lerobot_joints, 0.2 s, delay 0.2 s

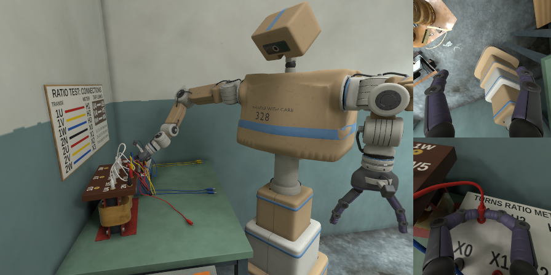R joints 72 85 -124 95 17 -29 -167, 422 -638 126, 76 -34 -55, -40 -92 2, 6, tips 0 -12 130, 0 11 131. L joints 102 60 -104 142 -83 1 -71, 251 330 182, 0 0 -100, 47 -88 0, 126, tips 0 75 146, 0 -74 147. Torso joints 532. Base. Camera 880 400 531, -69 -69 -23, -70 71 -3
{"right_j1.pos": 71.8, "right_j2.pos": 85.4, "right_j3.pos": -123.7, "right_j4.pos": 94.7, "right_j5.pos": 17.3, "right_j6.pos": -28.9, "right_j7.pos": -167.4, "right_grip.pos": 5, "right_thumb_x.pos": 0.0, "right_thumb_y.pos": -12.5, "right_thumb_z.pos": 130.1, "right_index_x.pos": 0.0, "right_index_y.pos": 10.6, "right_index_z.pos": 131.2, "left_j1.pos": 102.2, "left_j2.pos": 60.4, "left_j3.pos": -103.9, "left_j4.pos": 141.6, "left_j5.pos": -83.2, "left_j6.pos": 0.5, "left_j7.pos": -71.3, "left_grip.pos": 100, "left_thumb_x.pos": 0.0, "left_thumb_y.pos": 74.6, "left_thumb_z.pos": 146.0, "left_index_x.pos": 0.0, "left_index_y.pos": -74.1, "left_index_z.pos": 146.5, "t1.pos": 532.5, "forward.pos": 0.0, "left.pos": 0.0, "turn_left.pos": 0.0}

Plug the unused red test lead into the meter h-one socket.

{"right_j1.pos": 71.1, "right_j2.pos": 85.5, "right_j3.pos": -124.1, "right_j4.pos": 95.2, "right_j5.pos": 18.7, "right_j6.pos": -29.4, "right_j7.pos": -167.9, "right_grip.pos": 0, "right_thumb_x.pos": 0.0, "right_thumb_y.pos": 4.6, "right_thumb_z.pos": 118.6, "right_index_x.pos": 0.0, "right_index_y.pos": -15.4, "right_index_z.pos": 111.2, "left_j1.pos": 102.3, "left_j2.pos": 60.5, "left_j3.pos": -103.9, "left_j4.pos": 141.7, "left_j5.pos": -83.2, "left_j6.pos": 0.5, "left_j7.pos": -71.2, "left_grip.pos": 100, "left_thumb_x.pos": 0.0, "left_thumb_y.pos": 74.6, "left_thumb_z.pos": 146.0, "left_index_x.pos": 0.0, "left_index_y.pos": -74.1, "left_index_z.pos": 146.5, "t1.pos": 532.3, "forward.pos": 0.1, "left.pos": -0.1, "turn_left.pos": 0.0}
